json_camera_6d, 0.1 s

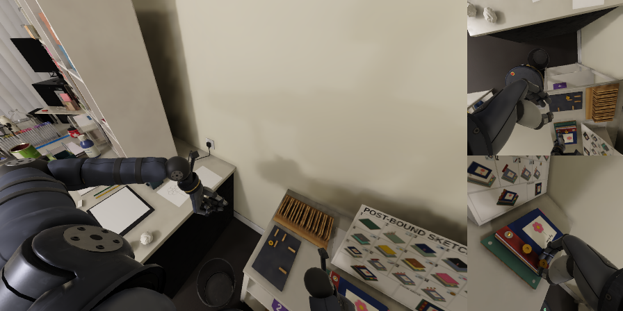R 337 526 537, 0 77 64, 91 27 -32, 13, tips 15 33 124, 24 60 125, 6 61 124, -10 43 56, -22 41 51. L -42 180 571, 87 44 24, 48 -64 -60, 17, tips 15 -31 125, 24 -62 126, 6 -63 125, -10 -40 66, -21 -39 60. Base. Camera 808, 0 -77 -64
{"right": {"position": [0.337, 0.526, 0.537], "rotation": [0.424, -0.581, 0.695, 0.906, 0.274, -0.324], "gripper": 0.013, "thumb": [0.015, 0.033, 0.124], "index": [0.024, 0.060, 0.125], "middle": [0.006, 0.061, 0.124], "ring": [-0.010, 0.043, 0.056], "little": [-0.022, 0.041, 0.051]}, "left": {"position": [-0.042, 0.180, 0.571], "rotation": [0.113, -0.635, 0.764, 0.484, -0.636, -0.600], "gripper": 0.017, "thumb": [0.015, -0.031, 0.125], "index": [0.024, -0.062, 0.126], "middle": [0.006, -0.063, 0.125], "ring": [-0.010, -0.040, 0.066], "little": [-0.021, -0.039, 0.060]}, "base": [0.000, 0.000, 0.000]}

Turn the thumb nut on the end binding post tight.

{"right": {"position": [0.338, 0.527, 0.536], "rotation": [0.327, -0.606, 0.725, 0.945, 0.211, -0.249], "gripper": 0.012, "thumb": [0.015, 0.032, 0.124], "index": [0.024, 0.061, 0.125], "middle": [0.006, 0.062, 0.124], "ring": [-0.010, 0.043, 0.056], "little": [-0.021, 0.041, 0.051]}, "left": {"position": [-0.042, 0.180, 0.571], "rotation": [0.113, -0.635, 0.764, 0.485, -0.636, -0.601], "gripper": 0.016, "thumb": [0.016, -0.032, 0.124], "index": [0.024, -0.062, 0.126], "middle": [0.006, -0.063, 0.125], "ring": [-0.010, -0.040, 0.066], "little": [-0.021, -0.039, 0.060]}, "base": [0.000, 0.000, 0.000]}
